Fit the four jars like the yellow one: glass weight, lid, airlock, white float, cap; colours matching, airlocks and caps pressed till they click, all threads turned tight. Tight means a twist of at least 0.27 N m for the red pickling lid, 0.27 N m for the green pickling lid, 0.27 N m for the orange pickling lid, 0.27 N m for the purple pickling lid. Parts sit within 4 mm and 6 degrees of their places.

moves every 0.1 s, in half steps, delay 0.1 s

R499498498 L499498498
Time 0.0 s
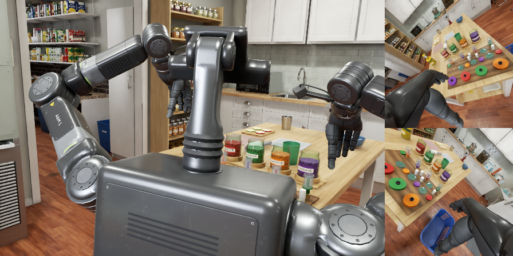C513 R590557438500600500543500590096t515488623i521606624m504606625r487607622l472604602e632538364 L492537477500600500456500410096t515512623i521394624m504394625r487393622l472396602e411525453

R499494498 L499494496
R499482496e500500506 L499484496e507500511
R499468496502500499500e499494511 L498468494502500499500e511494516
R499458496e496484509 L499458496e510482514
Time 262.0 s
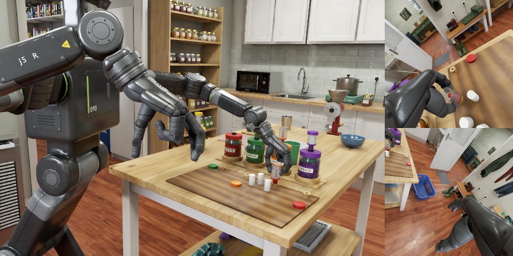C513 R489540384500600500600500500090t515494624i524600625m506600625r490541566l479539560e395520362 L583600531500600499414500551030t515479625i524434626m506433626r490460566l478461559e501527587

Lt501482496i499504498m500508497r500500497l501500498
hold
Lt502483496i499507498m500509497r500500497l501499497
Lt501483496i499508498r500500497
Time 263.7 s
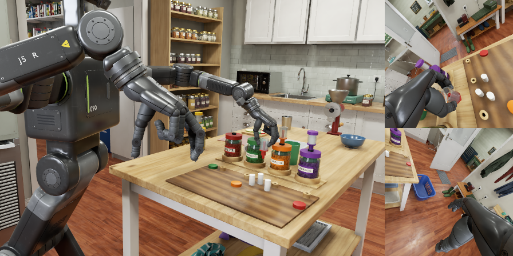C513 R488540384500600500600500500090t515494624i524600625m506600625r490541566l479539560e395520362 L574578556500600499408501539026t515475624i524434625m506434625r490458556l478458551e487516609

L460446610500482500500
L461446608500484500500
L460450606501484502500
L460448606501482502500
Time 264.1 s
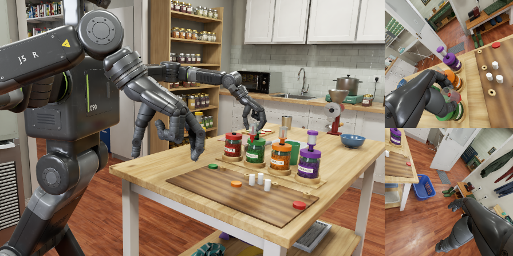C513 R489540384500600500600500500090t515494624i524600625m506600625r490541566l479539560e394519362 L566567579501600499404501527026t515476624i524434625m506434625r490457556l478458551e472514620

L460448610500482500500
L461450608500484500500
L460458606500484500500
L468496587501486502500
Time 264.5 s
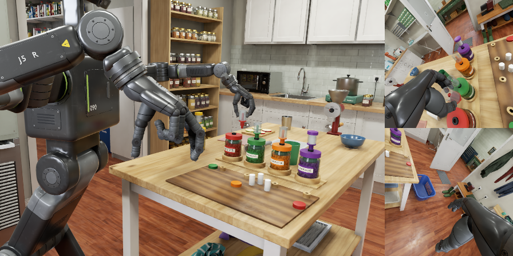C513 R488540384500600500600500500090t515494624i524600625m506600625r490541566l479539560e394519362 L557556604501600499401501514026t515476624i524434625m506434625r490457556l478458551e456516629

L476534565501488502500
L489550534
L497544511
L500526500
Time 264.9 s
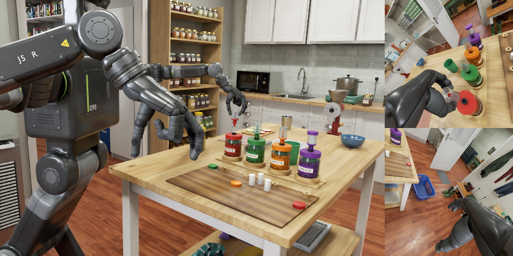C513 R488540384500600500600500500090t515494624i524600625m506600625r490541566l479539560e394519362 L552562616500600499400500507026t515476624i524434625m506434625r490457556l478458551e451517630

hold
hold
hold
hold
L501498498
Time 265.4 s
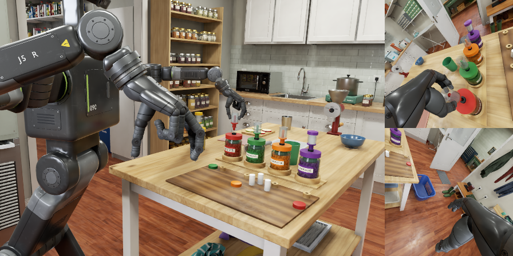C513 R488540384500600500600500500090t515494624i524600625m506600625r490541566l479539560e394519362 L552564616500600499400500507026t515476624i524434625m506434625r490457556l478458551e451517630

L503498495
hold
hold
hold
